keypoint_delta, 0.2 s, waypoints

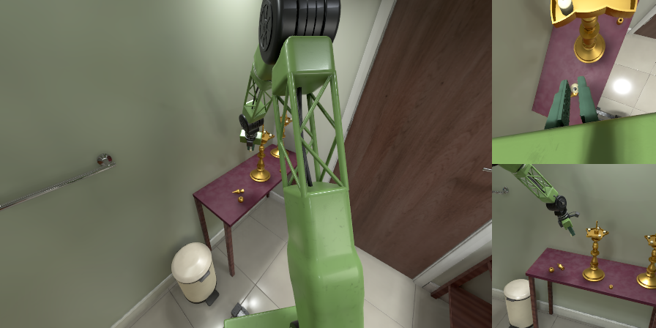R 28 512 866, 1 90 44, 98 7 -17, 15. Base. Head -9 35. Camera 1504, 0 58 81, 100 0 0

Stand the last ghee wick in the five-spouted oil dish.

R521466524522499503511497497 B500500500 E501500
